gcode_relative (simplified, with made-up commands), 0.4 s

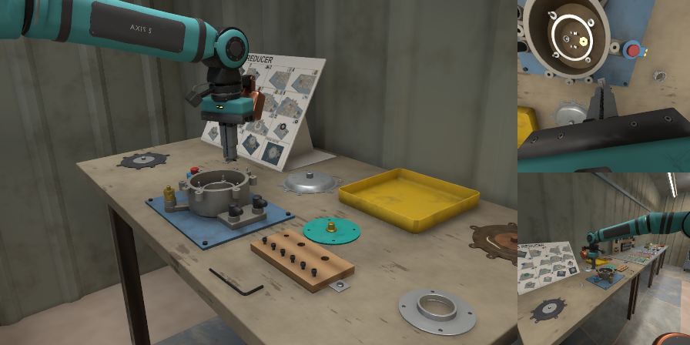R 778 -41 93, 0 0 -100, -25 97 0, 3. Base. Camera 194 -791 383, 62 70 -34, 74 -68 -5

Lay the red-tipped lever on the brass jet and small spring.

G91 G1 X-37.0 Y-26.9 Z1.0 A0.0 B-0.4 C30.8 S4.4
